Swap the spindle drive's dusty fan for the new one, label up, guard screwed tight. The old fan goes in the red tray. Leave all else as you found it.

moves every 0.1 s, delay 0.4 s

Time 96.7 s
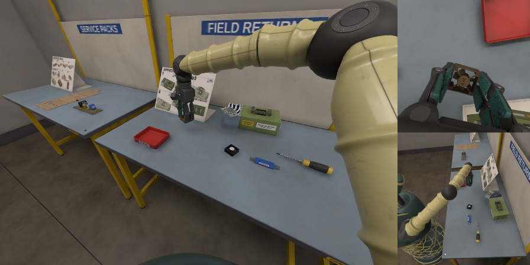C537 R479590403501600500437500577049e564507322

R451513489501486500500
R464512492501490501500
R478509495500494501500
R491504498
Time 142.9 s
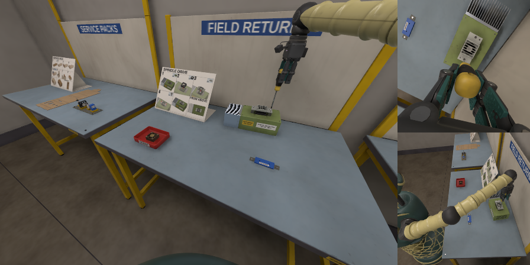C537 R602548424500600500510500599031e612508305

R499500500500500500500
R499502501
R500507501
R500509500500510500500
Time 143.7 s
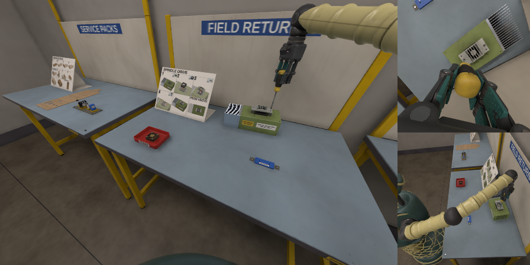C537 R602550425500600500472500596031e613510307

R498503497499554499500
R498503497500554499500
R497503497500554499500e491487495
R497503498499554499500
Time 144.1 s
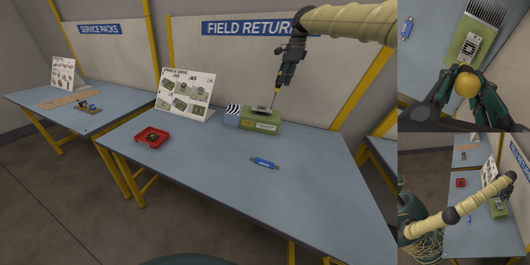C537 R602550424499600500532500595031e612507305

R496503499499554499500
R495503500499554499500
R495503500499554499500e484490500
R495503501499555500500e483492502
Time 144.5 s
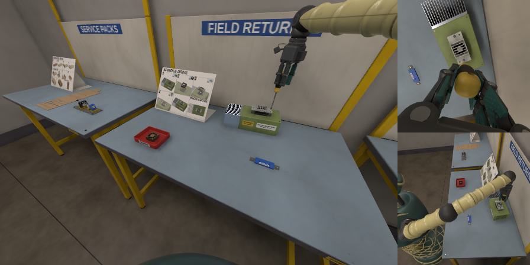C537 R601550422499600501591500542031e609501302

R496503502499556500500e481492503
R495503503499556500500e479493504
R496503503499556500500e478494505
R496503504499557500500e477496506
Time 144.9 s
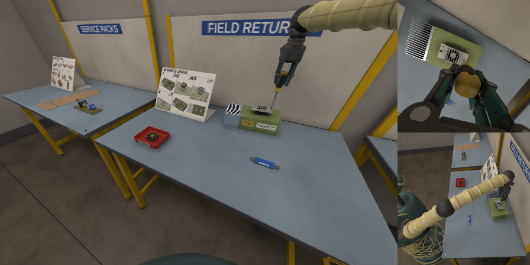C537 R599550422500600501593500464031e602496301

R497503504499557500500e478497507
R498503504499556500500e479498507
R499503504499556500500e479499507
R500504504499557500500e480501508
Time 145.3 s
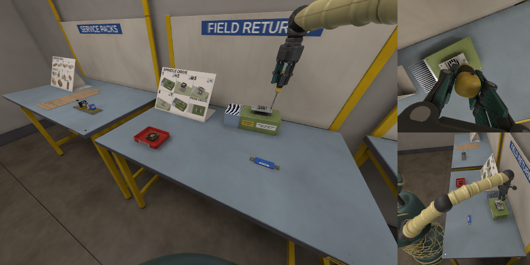C537 R598550423500600501535501406031e593493302

R501504504499557500500
R501504504499556500500
R502503503499554501500
R501500502499536501500
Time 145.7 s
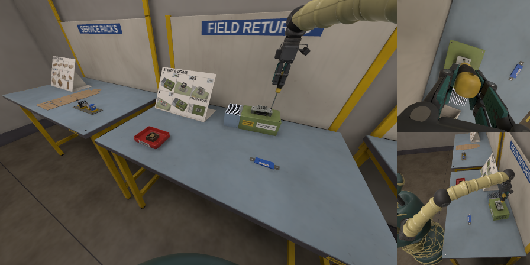C537 R598550424500600501453501412031e584492305

R499496500499511500500
R497494498500482500500
R496494497500459501500e515498494
R498497496500449501500e520498493
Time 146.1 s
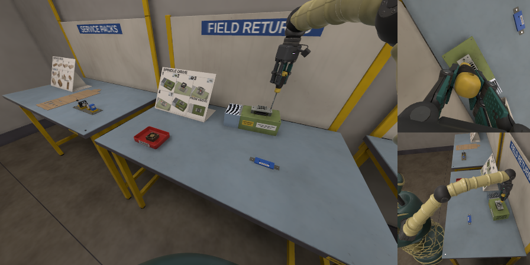C537 R599550426500600500403500476031e576492308

R498500497500446500500e519499493
R498499496500445500500
R498498495500444501500
R500499495500444501500
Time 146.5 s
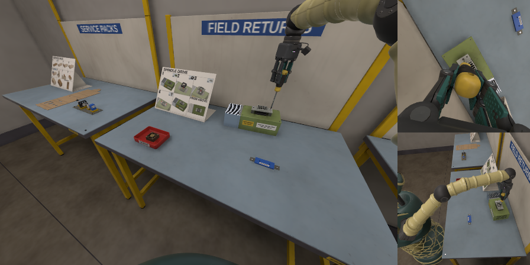C537 R598548425500600500410500457031e578492307

R502501495501445500500e522501494
R502500496501445500500e523504494
R503499496500444500500e522506496
R504500497500444500500e521507497
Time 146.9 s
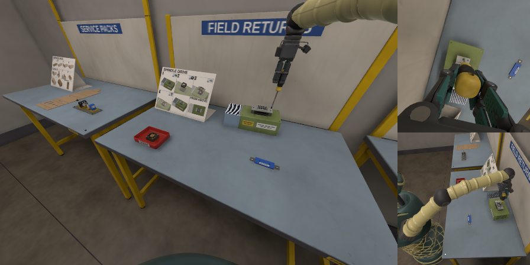C537 R597548424500600500471500404031e585492304

R504500498500444500500e520508498
R504499498500445500500e519509499
R504500500500446500500e518511500
R504500501500447500500
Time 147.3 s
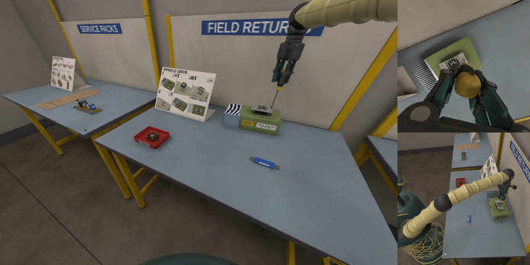C537 R598548422500600500552500415031e595493302

R505500501500447500500
R504500502501447500500
R503499503501447500500e513513504
R502499503500447500500
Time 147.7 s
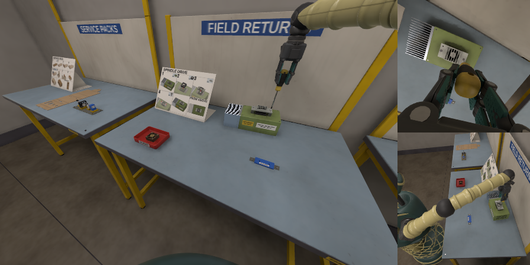C537 R600548421500600500598500482031e603497301

R501500504500447500500
R500500504500448500500
R500500504500449500500e507513506
R500500504501450500500e508513507
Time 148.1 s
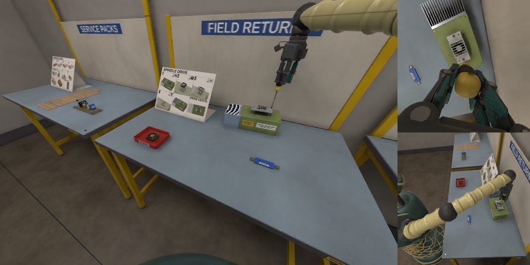C537 R602548422500600500581500558031e609502303

R499501504500454500500
R498499502500472500500
hold
hold
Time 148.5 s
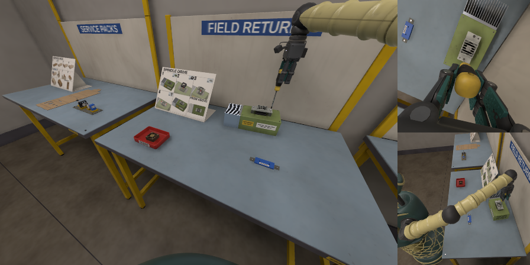C537 R602548424500600500516500599031e611507305

hold
R500505500
R499509499500503500500
R500507498500522500500
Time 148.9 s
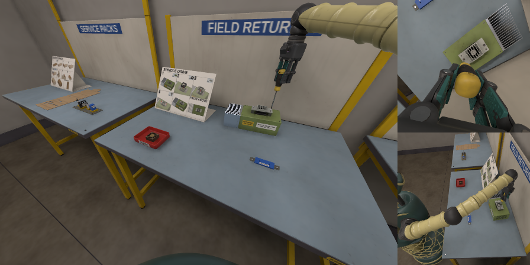C537 R602548425500600500472500596031e612510307

R501504497500542500500
R500504497499552500500e497491495
R499504497499554500500e496490495
R498503497499554499500e493489493
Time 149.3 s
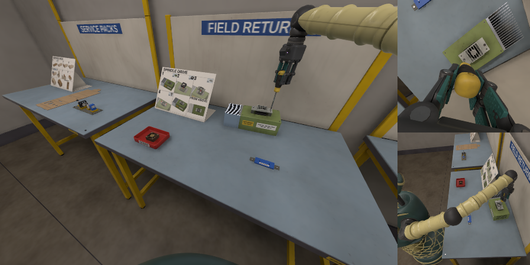C537 R602550425500600500474500597031e613510306

R497503496500554499500
R496503497500554499500
R497503498499554500500
R496503499499554500500e487490499
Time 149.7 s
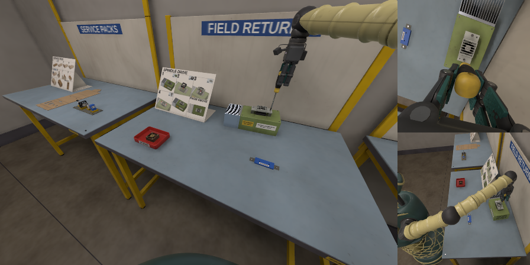C537 R602551423499600500543500590031e612506304

R495503499499554499500e486490500
R495503500499554499500
R495503501499555500500
R495503502498555500500
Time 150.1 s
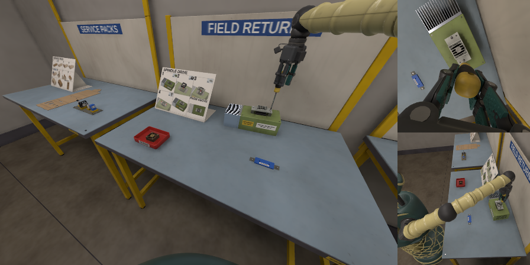C537 R601550422499600501595501531031e608500301

R495503502498556500500e479494504
R496503503499557500500e480495505
R497503503499556500500e479496506
R497503504499556500500
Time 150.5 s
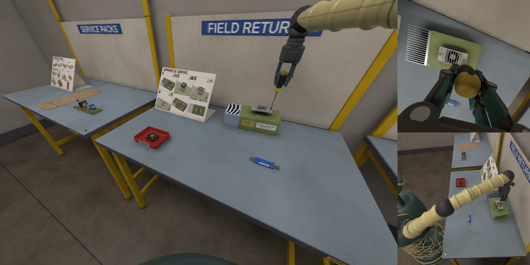C537 R599550422500600501588501452031e601495301

R498503505498556500500
R498503505499556500500e479500509
R500504504499557500500e481500507
R501504504499557500500e481501507
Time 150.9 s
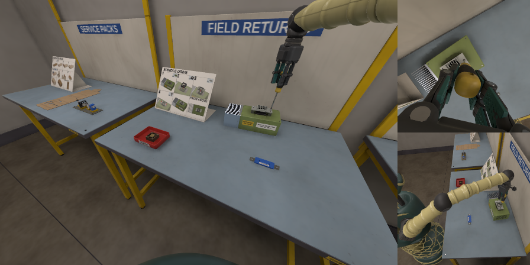C537 R598550423500600501523501403031e592492302

R501504504499556500500e481502508
R501504503499556500500
R501502502499545500500
R500498501
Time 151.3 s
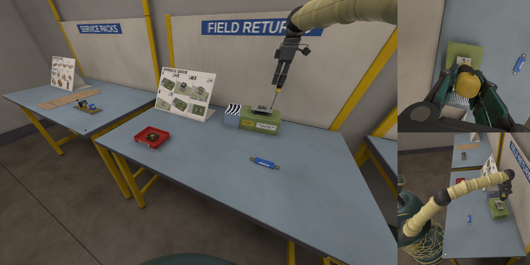C537 R598550425500600501442500419031e583492305

R498495499499494501500
R497494497500468501500
R496495496500451501500
R498498497500446500500e520499494
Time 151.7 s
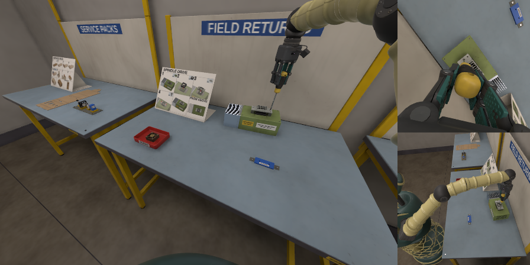C537 R599551426500600501402501483031e575492308

R498500496500445500500
R499499495500445501500
R499499495500445501500
R500500495500444500500e522502493
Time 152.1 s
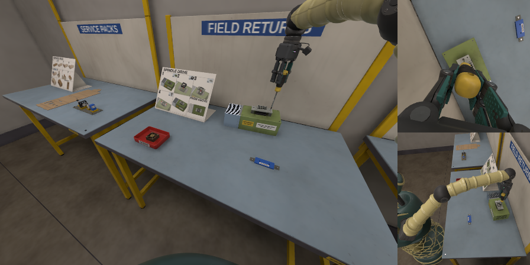C537 R598549425500600500415500447031e578492307

R502500496501444500500e523503493
R503499496501444500500e522505495
R502499496500444500500e521506496
R503500497500445500500e521507498
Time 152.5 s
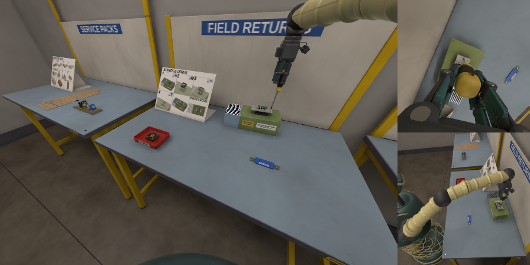C537 R597549423500600500483500401031e586492304

R505499498500445500500
R505500499500445500500
R505500501500446500500e518513501
R504500501500447500500
